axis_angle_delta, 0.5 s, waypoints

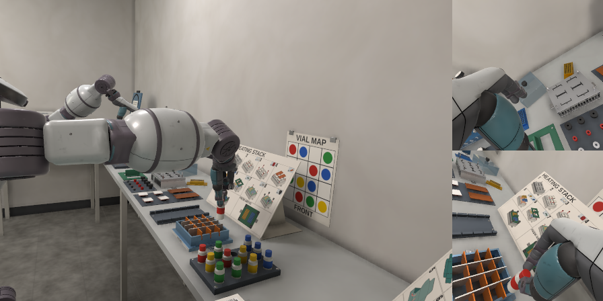R 771 -506 153, 7 10 -99, 77 63 12, 2, tips 21 41 153, 24 73 154, 9 53 80. L 716 339 288, 0 0 -100, -100 0 0, 119, tips 22 14 152, 30 -130 154, 6 -130 154. Base. Camera 268 -1270 458, 55 82 -16, 84 -55 5

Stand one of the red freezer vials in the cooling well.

right position: 1.6 9.6 -0.2; rotation: 0.89 -0.46 0.06 0.3; gripper: 0.0; thumb: 0.1 1.1 -0.3; index: 0.2 -1.0 -0.3; middle: 0.0 0.2 -0.1
left position: 0.0 0.0 0.0
base: 0.0 0.0 0.0
